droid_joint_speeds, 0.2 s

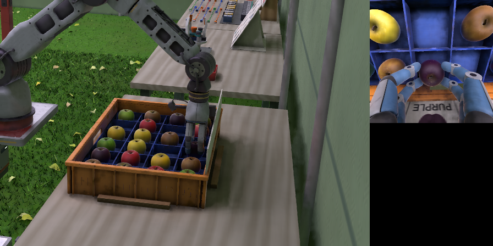R joints 10 44 84 0 52 -99, 932 -106 84, 1 0 -100, 0 100 0, 40, tips 19 -28 146, 18 28 146, -18 27 146, -18 -25 146. Torso joints 378. Base. Camera 1075 -1788 797, -10 93 -35, 99 13 6

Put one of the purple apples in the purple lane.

[0.01, 0.06, 0.01, 0.00, -0.07, -0.01, 0.80, 0.000, 0.000, 0.000, 0.000, 0.000, 0.000, 0.000, 0.000, 0.000, 0.000, 0.000, 0.000, 0.000, 0.000, 0.000, 0.00]
